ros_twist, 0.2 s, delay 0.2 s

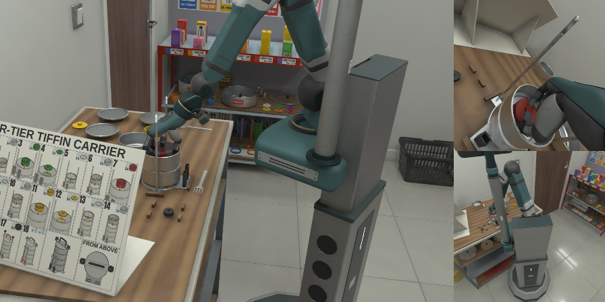R 354 325 993, 1 1 -100, 70 72 1, 4, tips 17 32 105, 19 58 106, 7 45 65. Base. Camera -460 1215 1620, 50 -74 -45, -81 -58 6

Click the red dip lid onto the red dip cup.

twist: {linear: {x: -0.004, y: 0.002, z: 0.022}, angular: {x: 0.00, y: 0.00, z: 0.00}}
gripper: {position: 0.001}
thumb: {thumb_x: 0.000, thumb_y: 0.000, thumb_z: 0.000}
index: {index_x: 0.000, index_y: 0.000, index_z: 0.000}
middle: {middle_x: 0.000, middle_y: 0.000, middle_z: 0.000}
cmd_vel: {linear: {x: 0.000, y: 0.000}, angular: {z: 0.00}}
